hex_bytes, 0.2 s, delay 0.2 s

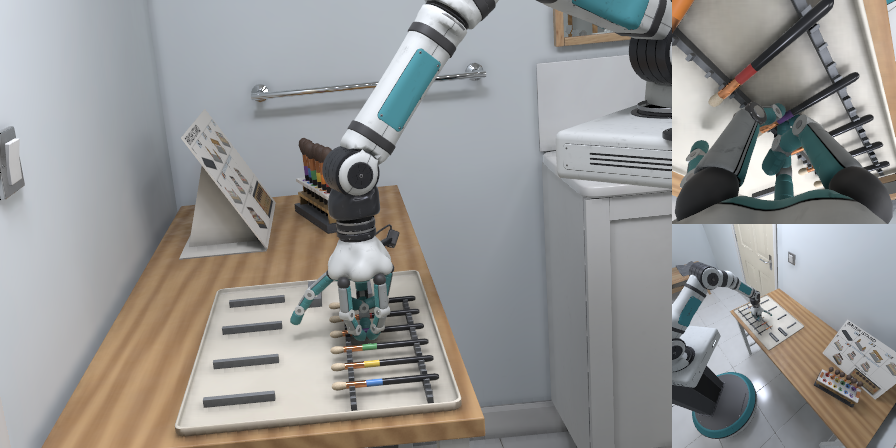R -6 544 1376, 0 100 0, 2 0 -100, 11, tips 0 -11 148, -20 7 93, 8 12 147, -9 12 148, -109 -35 131. Base. Camera 571, -3 26 97, 100 10 0

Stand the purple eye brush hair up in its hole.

8157B174C8057EE80EFFF800800800800800800800800800800800800800800800800800800
